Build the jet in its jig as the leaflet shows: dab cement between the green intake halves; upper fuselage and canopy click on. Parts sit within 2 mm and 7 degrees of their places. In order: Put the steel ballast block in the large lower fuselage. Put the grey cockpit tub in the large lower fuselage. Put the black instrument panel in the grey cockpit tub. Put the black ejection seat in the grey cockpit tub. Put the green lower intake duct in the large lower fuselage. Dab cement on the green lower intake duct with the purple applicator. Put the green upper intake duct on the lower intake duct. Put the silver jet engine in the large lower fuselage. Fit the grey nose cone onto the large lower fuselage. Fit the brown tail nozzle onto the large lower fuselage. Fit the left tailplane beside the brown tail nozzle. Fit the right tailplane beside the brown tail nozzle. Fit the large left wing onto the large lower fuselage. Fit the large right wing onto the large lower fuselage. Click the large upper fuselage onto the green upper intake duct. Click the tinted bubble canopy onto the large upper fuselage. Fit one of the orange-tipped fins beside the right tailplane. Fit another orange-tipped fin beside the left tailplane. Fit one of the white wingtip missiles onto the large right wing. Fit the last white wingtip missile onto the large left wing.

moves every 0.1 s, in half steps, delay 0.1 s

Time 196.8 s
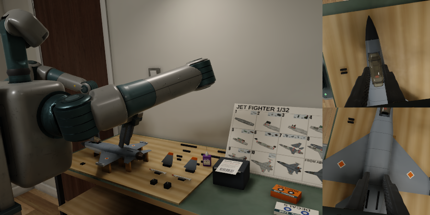C512 R449605542470593521557500582030e531520474 L407605571500600500557500582027e328512589

R500510497
R500508497
hold
hold
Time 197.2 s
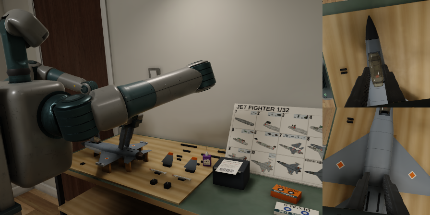C512 R449607542469593521557500582030e531522475 L407605571500600500557500582027e329512589

hold
hold
hold
L502498499
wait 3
L500498497507500510500
L499496498513500518500
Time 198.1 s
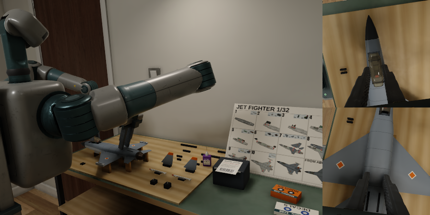C512 R448607542469593521557500582030e531522474 L408605571500600500557500582027e329512589

L500496497511500516500
L502496499507500510500
L499500498
L499502498e512496499
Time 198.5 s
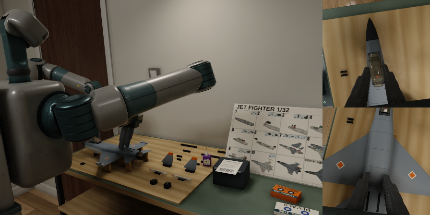C512 R449607542469593521557500582030e531522475 L408605571492599506557500582027e336510590

L499506498
L500506497500500500497
L500506497500500500497
L502506496
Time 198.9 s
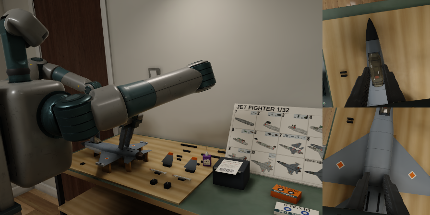C512 R448607542469593521557500582030e532522475 L408605571491599506557500582027e337509590

L502504496498500497500
L500506497495500493500
L500506497493500490500
L500506497492500489500
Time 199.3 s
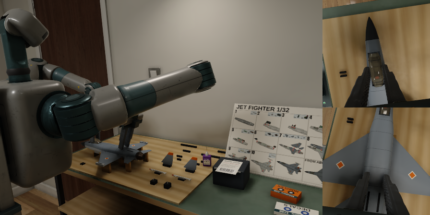C512 R449607542469593521557500582030e531522475 L408606571492600505557500582027e336510590

L500506497493500490500
L500506497494500492500
hold
L502502499
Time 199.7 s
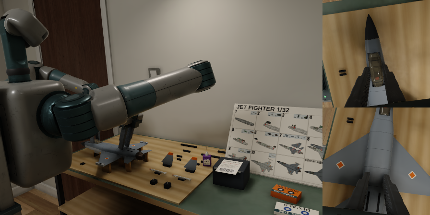C512 R449607542469593521557500582030e532522474 L408608571498600501557500582027e331513590

hold
hold
L502500499499500498511
hold
hold
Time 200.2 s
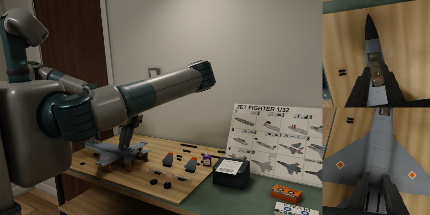C512 R449607542469593521557500582030e531522475 L408608571499600500557500582035e330514590

L499498498
L499494498
L499488498
L500480497
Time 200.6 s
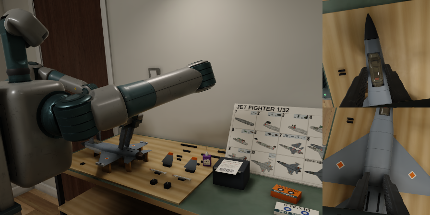C512 R449607542469593521557500582030e532522474 L408608571500600499557501582038e329514590

L502472499
L502474499
L502482499
hold
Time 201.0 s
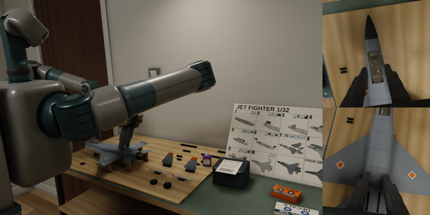C512 R449607542469593521557500582030e532522475 L408604571500600500557500582038e329512590

hold
hold
L502498496501500502462
L503498493
L503500493
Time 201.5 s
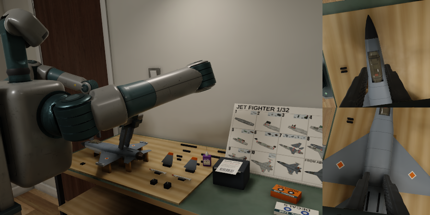C512 R449607542469593521557500582030e532522475 L408604571500600500557500582026e329512589

L499502496
R500508497 L499506498
R500512497 L499510498
R500516497 L500514497
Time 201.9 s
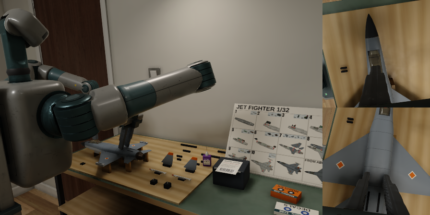C512 R449607542469593521557500582030e532522475 L408604571499600500557501582000e330512590

R500518497 L500516497
R500520497 L502520499
R499522498 L502526499499500498500
L502528499
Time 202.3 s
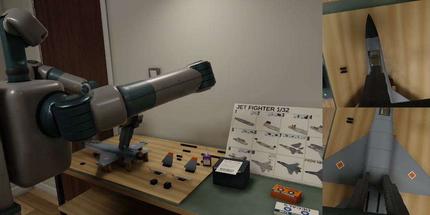C512 R448607542469593522557500582030e532522475 L408605571499600501557500582000e330512590

L500530497
hold
L500528497
R499518498 L500518497e500502500
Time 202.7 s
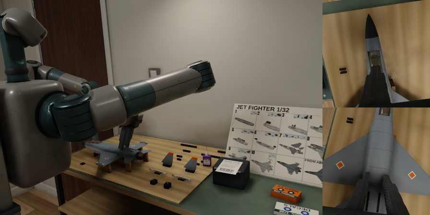C512 R448607542469593522557500582030e532522475 L408605571499600501557499582000e330513590

R499516498e496500505 L500508497e499498498
R499510498e498498504 L500496497e496496498
R500506497 L500486497
L500476497
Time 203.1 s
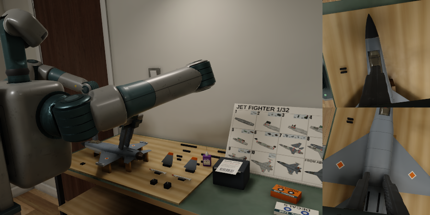C512 R449607542469593521557500582030e531522475 L408605571499600500557500582000e331511590

R500504497 L500470497
L500476497
hold
hold
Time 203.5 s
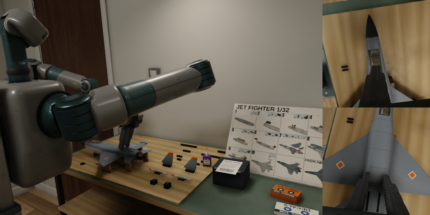C512 R449607542469593521557500582030e531521475 L408601571500600500557500582000e329510589

L499498498
hold
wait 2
R502482496499500498489 L486488500500500500540
R510460493 L468476503500500500540
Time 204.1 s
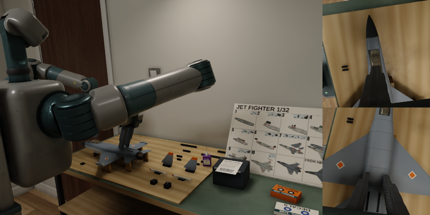C512 R449607542469593521557500582030e531521475 L408601571500600500557500582000e329510589

R531452488498500494500 L446458506500500500540
R554462479495500489500 L427446507500500500540
R588486468489500484500e515476462 L420440507501500502540
R616506460485500479500e521484453 L418440508501500502540e408490469
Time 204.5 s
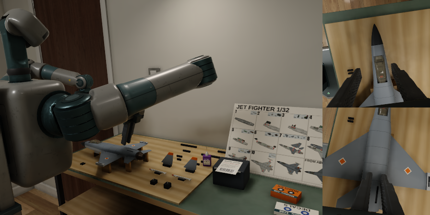C512 R453601541472594520557500582019e532517471 L401595572500600500557500582080e319509587

R634518455482500478500e523490450 L428448509501500502536e423494471
R644522451483500475500e522492451 L443460506e437498476
R644522451482500474500 L465474502
R641522450482500474500
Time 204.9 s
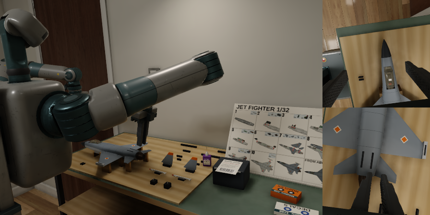C512 R474603534483598511557500582019e536514463 L388586574500600500557500582128e304508581

R627518458484500477500
R604514464486500480500
R566508476
R532504487496500491500
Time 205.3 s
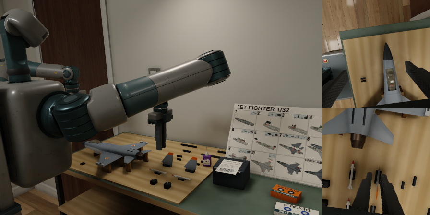C512 R495607527496600502557501582019e539514456 L386585574500600500557500582128e302508581

hold
hold
hold
R500498497
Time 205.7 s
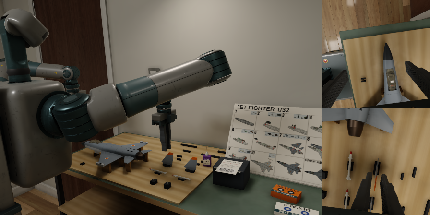C512 R500607526500600500557500582019e539514455 L386585574500600500557500582128e302508581

hold
hold
R500498497
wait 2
R500520497e499508508
R502544499e501520512
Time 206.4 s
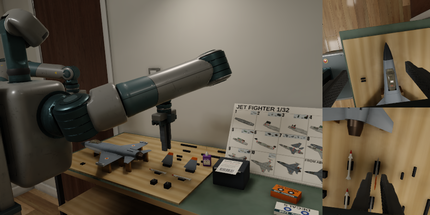C512 R500607526500600500557500582019e539514455 L386585574500600500557500582128e302508581

R502562499e501534516
R500566500e501538519
R499556498
R498542497501500502500
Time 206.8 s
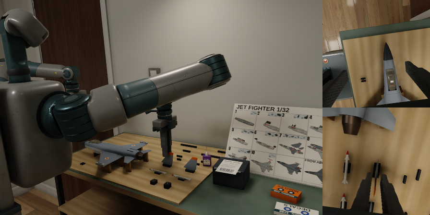C512 R500616526500600500557500582019e540518457 L386585574500600500557500582128e302508581

R499524498
hold
hold
hold
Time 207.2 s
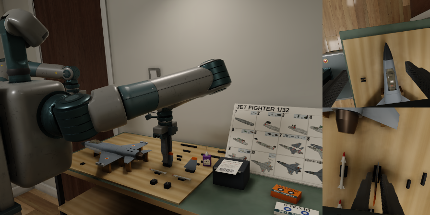C512 R500622526500600500557500582019e540521458 L386585574500600500557500582128e302508581

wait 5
R499498498500500500496
hold
R499498498500500500496
hold
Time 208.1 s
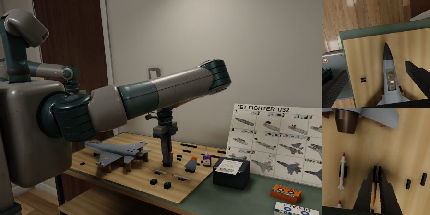C512 R500622526500600500557500582015e540522458 L386585574500600500557500582128e302508581

R499498498500500500497
hold
R500498497500500500497
hold
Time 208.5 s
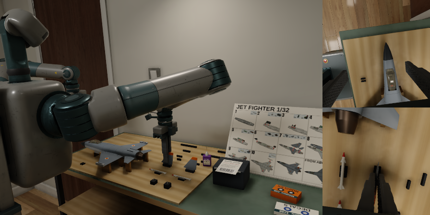C512 R500622526500600500557500582007e540521458 L386585574500600500557500582128e302508581

hold
hold
R499492498
R499482498
R496466501
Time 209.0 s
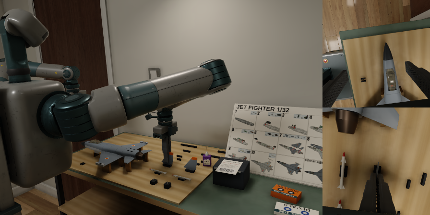C512 R500621526500600500557500582003e540521458 L386585574500600500557500582128e302508581

R487450502
R464440508
R435436516e473458538
R411434526
